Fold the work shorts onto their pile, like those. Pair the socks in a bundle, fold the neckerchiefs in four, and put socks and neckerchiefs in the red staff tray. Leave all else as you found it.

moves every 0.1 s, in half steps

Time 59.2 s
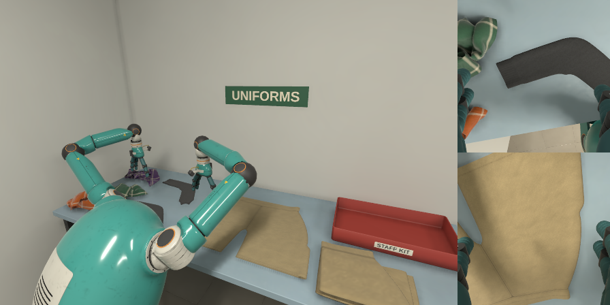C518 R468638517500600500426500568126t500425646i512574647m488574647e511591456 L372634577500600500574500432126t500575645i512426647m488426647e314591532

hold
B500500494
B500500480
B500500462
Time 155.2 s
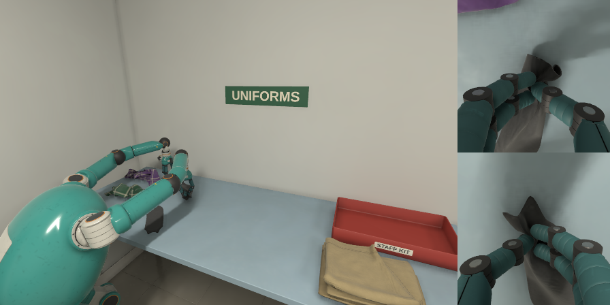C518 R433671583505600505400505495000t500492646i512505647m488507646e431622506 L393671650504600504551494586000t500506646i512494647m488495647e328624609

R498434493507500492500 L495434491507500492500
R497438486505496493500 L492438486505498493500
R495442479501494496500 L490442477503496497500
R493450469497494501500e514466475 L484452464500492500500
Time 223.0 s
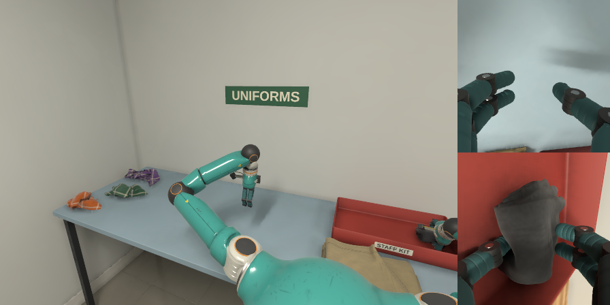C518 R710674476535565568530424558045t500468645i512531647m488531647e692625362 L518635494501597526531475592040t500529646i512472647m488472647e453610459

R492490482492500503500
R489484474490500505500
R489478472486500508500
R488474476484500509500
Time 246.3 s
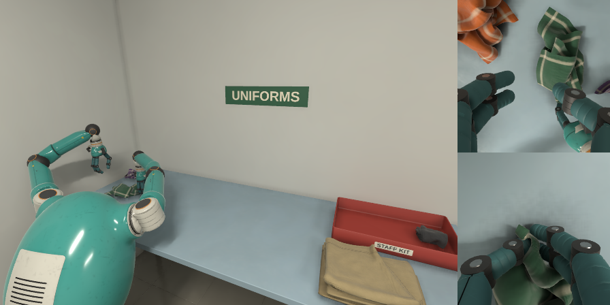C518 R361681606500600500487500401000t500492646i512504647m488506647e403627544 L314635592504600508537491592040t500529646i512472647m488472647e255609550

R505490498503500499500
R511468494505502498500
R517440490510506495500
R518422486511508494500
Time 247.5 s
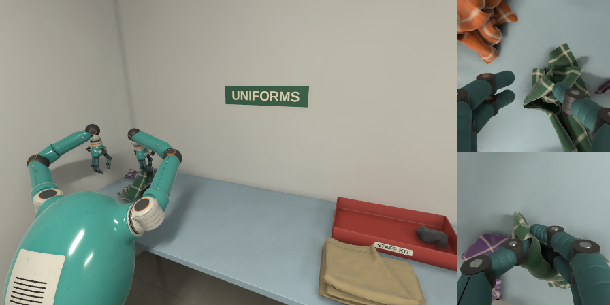C518 R377639598513595528477530407000t500492646i512504647m488506647e428603539 L314635592504600508537491592040t500529646i512472647m488472647e255609550

R542426480521506491500
R544426481521506491500
R544426481520506493500e536458469
R544428481520506493500e534460468
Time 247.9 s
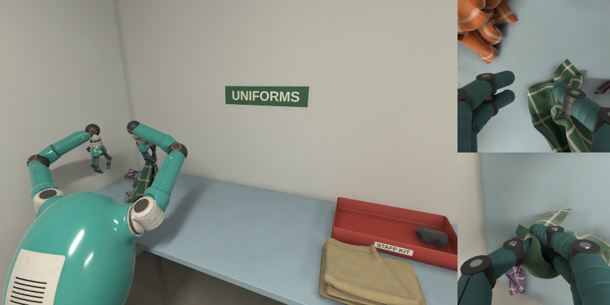C518 R388621593520588543476547415000t500492646i512504648m488506647e437594533 L314635592504600508537491592040t500529646i512472647m488472647e255609550

R547428480520506493500e534464468
R546428482520506493500e532466468
R546430482520506493500
R546430482520506493500
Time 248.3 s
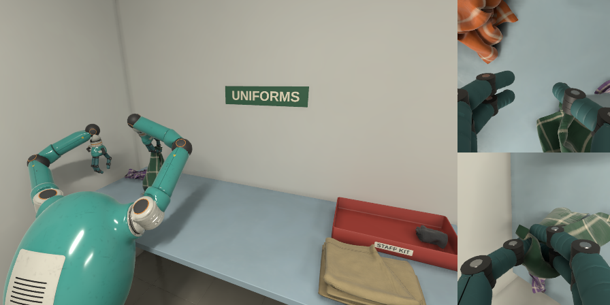C518 R398605590527579555475561425000t500492646i512504648m488506647e444587527 L314635592504600508537491592040t500529646i512472647m488472647e255609550

R546428482520506493500
R545428483521506491500
R545426483521504491500
R543426483521502491500
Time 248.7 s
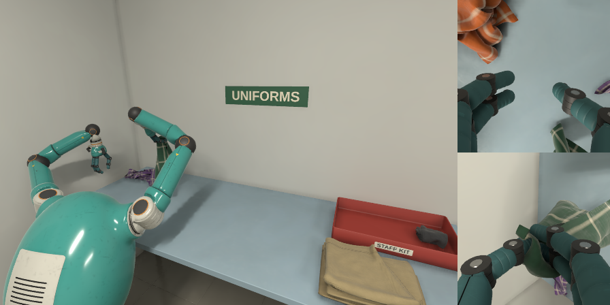C518 R408589586533568566477573436000t500492646i512504648m488506647e449582520 L314635592504600508537491592040t500529646i512472647m488472647e255609550

R544428485522502494500
R546428488522502494500e525480463
R546428488523502492500
R546428488523502492500
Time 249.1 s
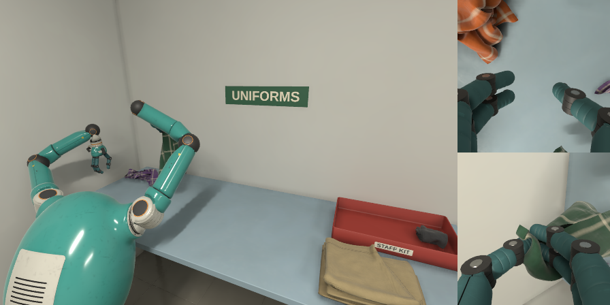C518 R418573584537554576481584450000t500492646i512504648m488506647e455578512 L314635592504600508537491592040t500529646i512472647m488472647e255609550

R545428490523502492500
R547428490521502491500
R547428490521502491500
R547428490522502494500e517500483
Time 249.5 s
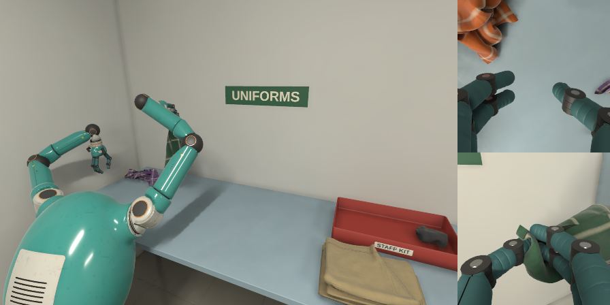C518 R428556582541539583486592464000t500492646i512504648m488506647e459576506 L314635592504600508537491592040t500529646i512472647m488472647e255609550

R546428492522502494500e517506490
R547432495523502492500e513510499
R543438495520502493500e512508496
R536446495517502494500e509506499
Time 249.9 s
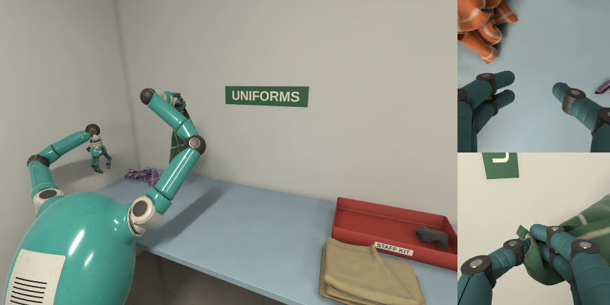C518 R438542580544524587490597478000t500493646i512504648m488506647e462577505 L314635592504600508537491592040t500529646i512472647m488472647e255609550

R527456496513502494500e507508505
R518472498510500495500e505506504
R509486499
hold
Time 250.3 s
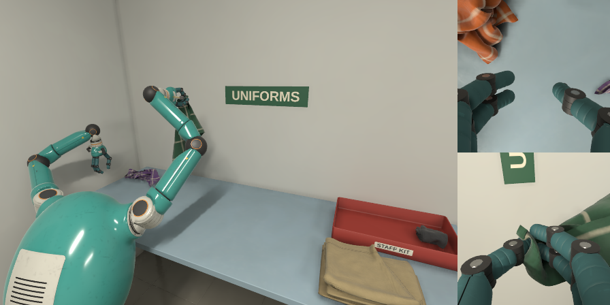C518 R441536580544518588492598484000t500493646i512504648m488506647e463578505 L314635592504600508537491592040t500529646i512472647m488472647e255609550

hold
hold
hold
hold
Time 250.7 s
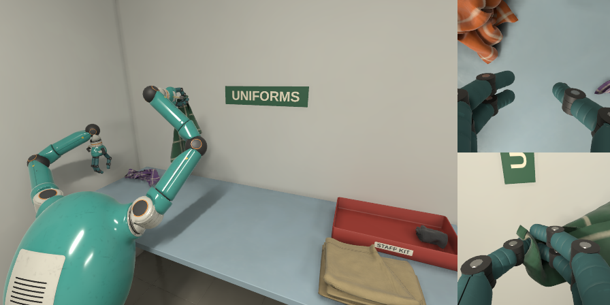C518 R441536580544517588492598484000t500493646i512504648m488506647e463578505 L314635592504600508537491592040t500529646i512472647m488472647e255609550

hold
hold
hold
hold
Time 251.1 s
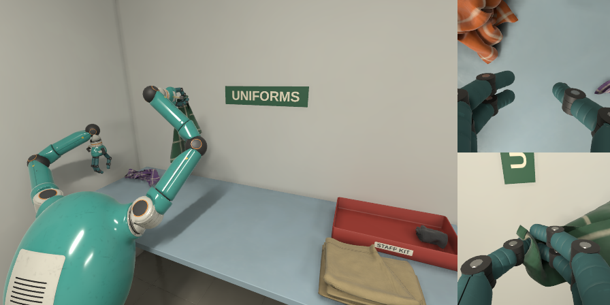C518 R441536580544517588492598484000t500493646i512504648m488506647e463578505 L314635592504600508537491592040t500529646i512472647m488472647e255609550

hold
hold
hold
hold
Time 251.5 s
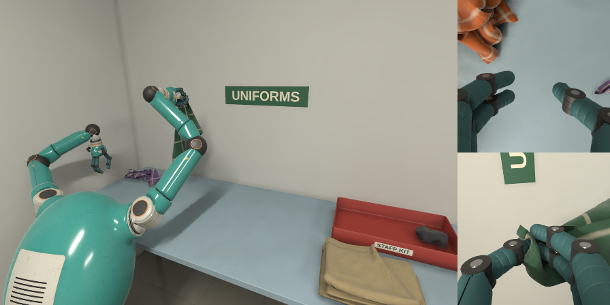C518 R441536580544517588492598484000t500493646i512504648m488506647e463578505 L314635592504600508537491592040t500529646i512472647m488472647e255609550

hold
hold
hold
hold
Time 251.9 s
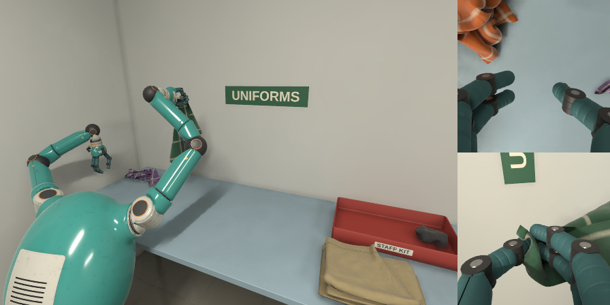C518 R441536580544517588492598484000t500493646i512504648m488506647e463578505 L314635592504600508537491592040t500529646i512472647m488472647e255609550

hold
hold
hold
hold
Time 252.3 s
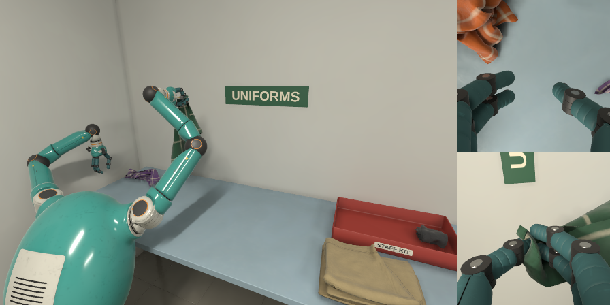C518 R441536580544517588492598484000t500493646i512504648m488506647e463578505 L314635592504600508537491592040t500529646i512472647m488472647e255609550

hold
hold
hold
R494502504497502501500 L512500496504504501500t500503500i500497500m500497500
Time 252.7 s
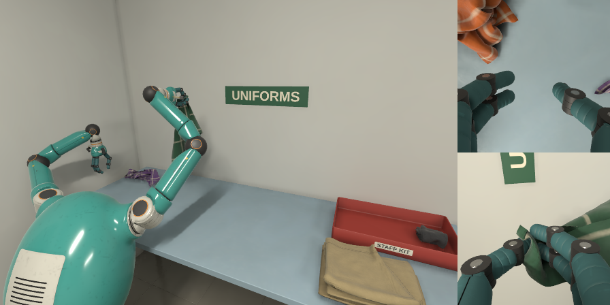C518 R441536580545518588492598484000t500493646i512504648m488506647e463578505 L314635592504600508537491592040t500529646i512472647m488472647e255609550

R487506510497502503500 L528500494512508503500t500510500i500490500m500490500
R481510516494500504500 L547498490520512504500
R477512519491500505500 L558496489526514506500
R475512520490502505500 L562496486528516507500
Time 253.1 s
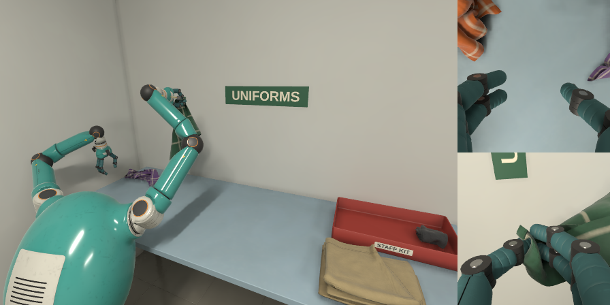C518 R437539583545524586489597479000t500493646i512504648m488506647e459577508 L324634590501597524546478586058t500538646i512463647m488463647e259608552

R474510518490502505500 L562498486528516505500
R474510518491502505500 L562498486528516505500
R476510516491502505500 L562498484528516505500e533486515
R476512516491502505500 L560498483526516506500e534482513
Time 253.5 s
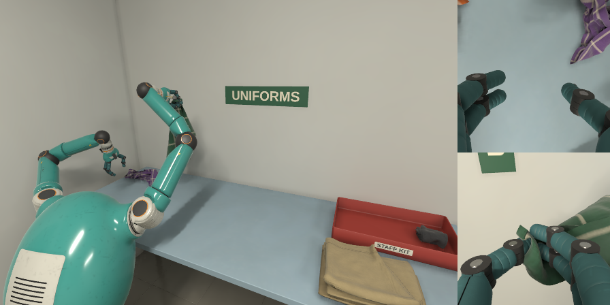C518 R432541587545531584485595473000t500492646i512504648m488506647e452575511 L336634587502591541556465575059t500539646i512462647m488462647e266606556

R476512516491502505500 L559498482526516506500e541486516
R477510515491502505500 L557498481528518505500
R478508513490502505500 L555498481528518505500e539480509
R479508511491500505500 L556498479527514508500e549468506
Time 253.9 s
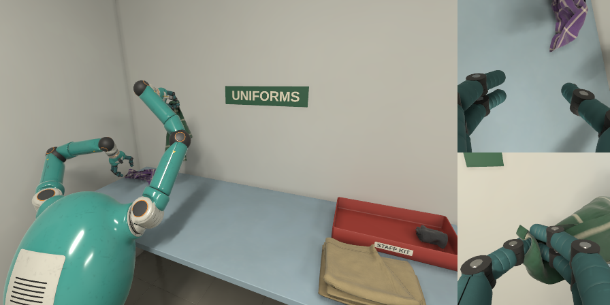C518 R427543590545538581481592467000t500492646i512504648m488506647e445574514 L349633584504581559567454559059t500539646i512462647m488462647e274602559

R479508509491500505500 L556498479525512514500e562464507
R481510510494502504500 L556498477523512518500e569460504
R479508511494502504500 L554496478524510520500e577458500
R480508512494500504500 L554498478524510520500e582468500
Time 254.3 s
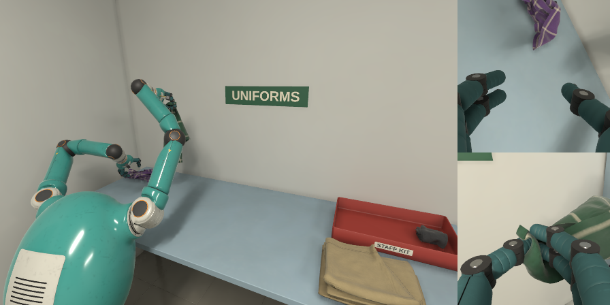C518 R422545592544544578478590462000t500492646i512504648m488506647e439573516 L361632579500569573577453544059t500539646i512462647m488462647e290594559

R481508510494500504500 L554498476522510520500e585474497
R481508510495500502500 L554498476522510520500e584464484
R482506508495500502500 L552498477524510520500e583460475
R482508508494500504500 L552498477524508520500e584472477
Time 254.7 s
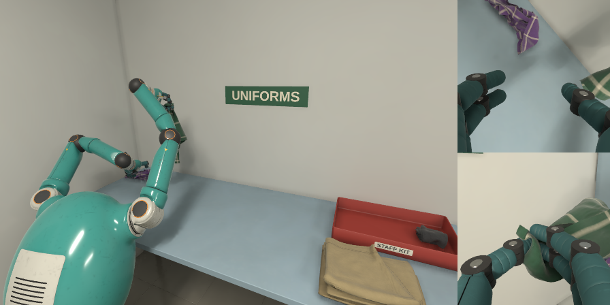C518 R418547594543549576475587457000t500492646i512504648m488506647e434572517 L374631574496552585587461528059t500539646i512462647m488462647e308586556

R483508506494502504500 L552498477522508520500
R482508508494502504500 L552498477522510520500
R483506506494500504500 L552498477524510522500
R483506506494500504500 L553498476524510522500
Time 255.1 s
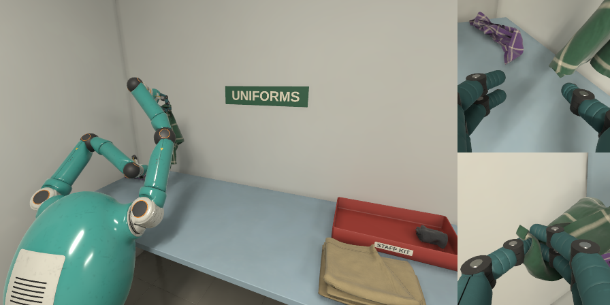C518 R414549596542554573473584454000t500492646i512504648m488506647e428571518 L384630570495538592594470518059t500539646i512462647m488462647e326584551

R485506505494502504500 L553498476524510520500
R483506504493502502500 L550498477524510520500e567492460
R483506504493500502500 L550498477522510520500e563490454
R484506502494500504500 L548498476522510520500e560492451
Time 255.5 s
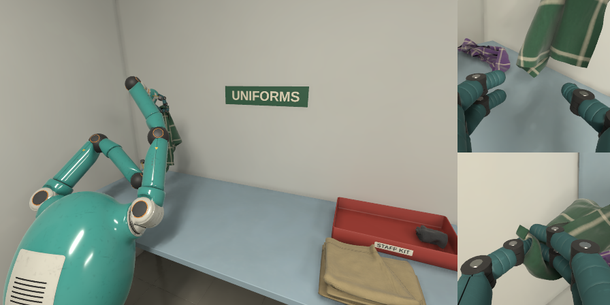C518 R411550597542558570470581450000t500492646i512504648m488506647e421571518 L395629565497521598598483506059t500539646i512462647m488462647e341582543

R487504501494500504500 L548498476522510520500e556496451
R487504501495500502500 L545496479521508519500
R488504502497502503500 L537498482518508515500
R493502502497502503500 L527500487515506512500
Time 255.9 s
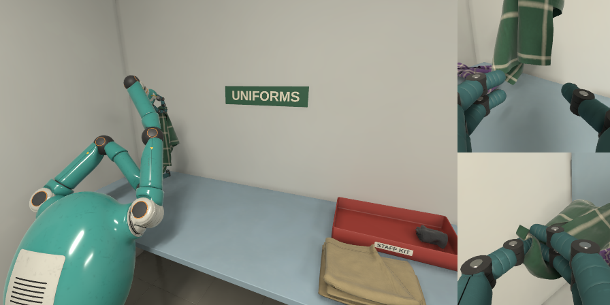C518 R408551597540562567467578447000t500492646i512504648m488506647e415570517 L406628560502504600600497498059t500539646i512462647m488462647e352583533

R496502500497500501500 L519500490510504508500
L509498493505502504500
hold
hold
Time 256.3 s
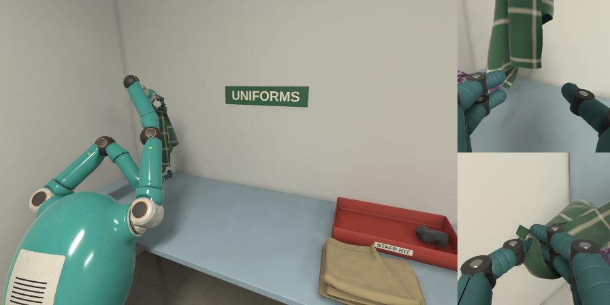C518 R408551597540563567467578446000t500492646i512504648m488506647e413570517 L408628559503500600600500497059t500539646i512462647m488462647e355583531

hold
hold
hold
hold
